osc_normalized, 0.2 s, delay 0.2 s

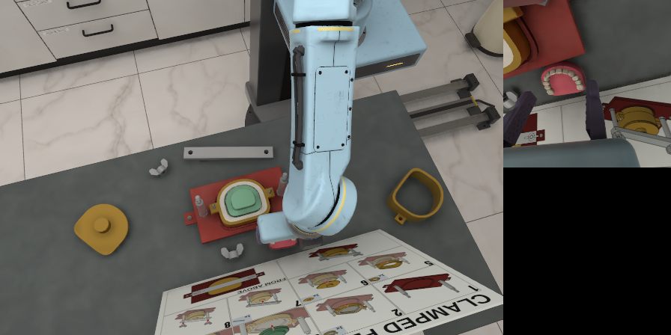R 559 -273 36, -1 0 -100, 10 100 0, 67. Camera 688 -409 708, -38 12 -92, 27 96 1

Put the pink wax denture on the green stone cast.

[0.001, -0.017, -0.038, 0.000, 0.000, 0.000, -0.86]
